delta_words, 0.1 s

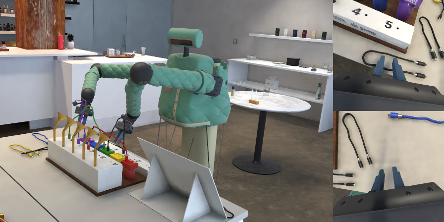R -508 700 2233, -15 95 -29, -89 0 46, 23. L -255 738 2095, -40 75 -53, -80 0 61, 23. Base. Camera 780, 2 25 97, 100 -6 0

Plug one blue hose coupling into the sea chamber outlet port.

R right 1 down 7 away 1 L down 5 B500500500
